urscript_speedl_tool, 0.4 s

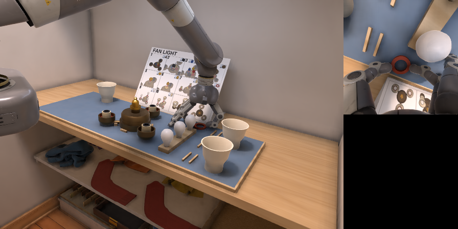R 141 419 928, 0 100 0, -99 0 14, 41, tips 0 -33 158, 30 115 165, 0 31 160, -30 112 166. Base. Camera 440, 2 38 93, 100 -6 0

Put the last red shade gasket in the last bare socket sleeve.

speedl(in_tool([0.001, 0.001, -0.034, 0.00, 0.00, 0.00]), a=5)
rq_move(212)
set_thumb([0.000, 0.000, 0.000])
set_index([0.000, 0.000, 0.000])
set_middle([0.000, 0.000, 0.000])
set_ring([0.000, 0.000, 0.000])
set_base([0.000, 0.000, 0.000])
